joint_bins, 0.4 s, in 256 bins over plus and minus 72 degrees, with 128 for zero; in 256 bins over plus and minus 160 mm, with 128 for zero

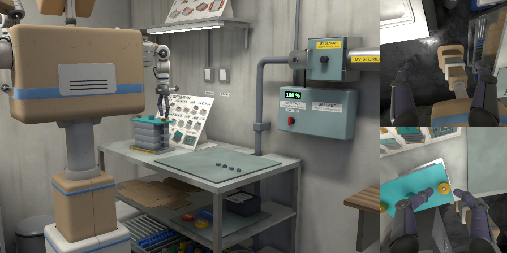R joints 107 5 103 114 70 8 -19, 279 -521 197, 0 0 -100, -99 15 0, 41, tips 0 -29 146, 0 28 147. L joints 141 1 -128 82 -62 54 -103, 431 124 398, 1 0 -100, -1 -100 0, 126, tips 0 75 146, 0 -74 147. Torso joints 637. Base. Camera -1263 429 458, 80 -58 -18, -59 -81 -1

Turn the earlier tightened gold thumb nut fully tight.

124 129 131 126 127 125 130 83 128 128 128 128 128 128 128 128 128 128 128 128 128 255 128 128 128 128 128 128 128 128 128 128
